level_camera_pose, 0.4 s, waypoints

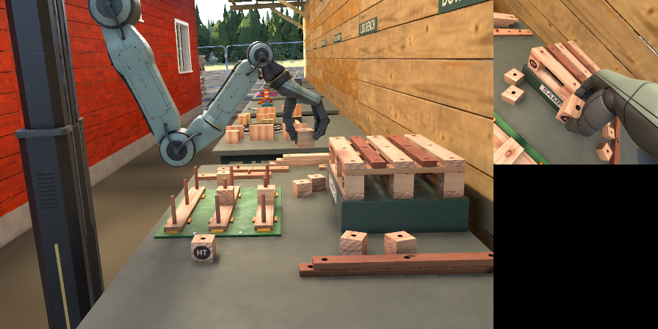R 156 217 1311, 0 100 0, 99 0 14, 44, tips 19 25 148, 27 88 150, 5 88 150, -16 81 146. Base. Camera 459, -1 22 97, 100 5 0
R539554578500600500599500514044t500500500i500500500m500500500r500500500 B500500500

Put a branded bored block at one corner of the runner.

R539554578500600500599500514029t503535490i500478494m501487496 B403501488
